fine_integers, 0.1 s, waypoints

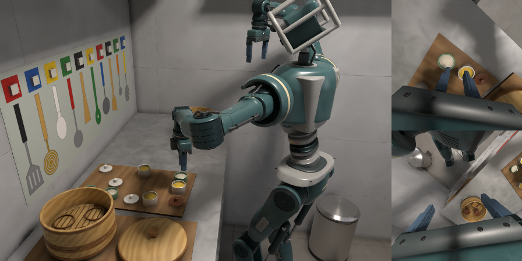R 277 -79 451, 0 0 -100, 0 100 0, 110. L 281 384 102, 0 0 -100, -84 55 0, 30. Base. Camera -447 1100 711, 62 -67 -41, -73 -68 1
27723,-7883,45062,-23,-31391,-22,11000,28067,38407,10172,14927,-27622,-4,3043,0,0,0

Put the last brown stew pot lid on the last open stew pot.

27737,-7888,44989,-23,-31400,-11,11000,24624,43914,9472,15400,-27402,-72,3043,1,-28,3
